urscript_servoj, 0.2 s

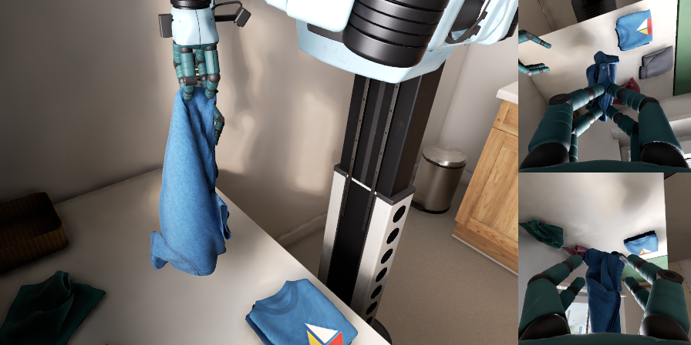R joints 28 93 -73 136 57 -20 -95, 335 -211 298, 37 51 -78, -83 55 -3, 59, tips 19 -38 131, 19 38 131, -19 38 131, -19 -38 131. L joints 94 12 -81 90 -86 100 153, 431 -24 505, -1 0 -100, 28 96 0, 0, tips 18 9 128, 19 -7 128, -19 -9 129, -19 7 128. Torso joints 940. Base. Camera 728 520 759, -51 -65 -56, -79 61 3
servoj([0.4873, 1.6238, -1.2693, 2.3809, 0.9976, -0.3428, -1.6500]) # right
rq_move(120) # right
set_thumb([0.019, -0.038, 0.131]) # right
set_index([0.019, 0.038, 0.131]) # right
set_middle([-0.019, 0.038, 0.131]) # right
set_ring([-0.019, -0.038, 0.131]) # right
servoj([1.6350, 0.2048, -1.4053, 1.5663, -1.5042, 1.7525, 2.6617]) # left
rq_move(255) # left
set_thumb([0.018, 0.009, 0.128]) # left
set_index([0.019, -0.007, 0.128]) # left
set_middle([-0.019, -0.009, 0.129]) # left
set_ring([-0.019, 0.007, 0.128]) # left
set_torso([0.940])
set_base([0.000, 0.000, 0.0000])

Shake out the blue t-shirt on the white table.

servoj([0.4783, 1.6108, -1.3130, 2.3828, 0.7812, -0.2643, -1.4237]) # right
rq_move(119) # right
servoj([1.6433, 0.1892, -1.4127, 1.4870, -1.5151, 1.7509, 2.7151]) # left
set_thumb([0.019, -0.008, 0.120]) # left
set_index([0.019, 0.018, 0.112]) # left
set_middle([-0.019, 0.018, 0.112]) # left
set_ring([-0.019, -0.019, 0.111]) # left
set_base([0.000, 0.000, 0.0003])
